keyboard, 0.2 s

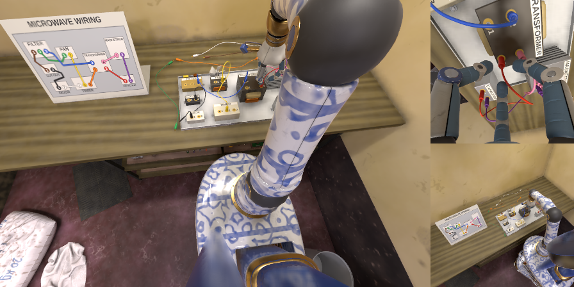R 189 474 490, 7 100 5, 64 -8 76, 32, tips 0 -23 147, 22 13 148, -20 12 146. Base. Head -7 66. Camera 1456, 0 91 41, 100 0 0

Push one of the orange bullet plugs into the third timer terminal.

> r18 k1 x1 index -1 -1 0
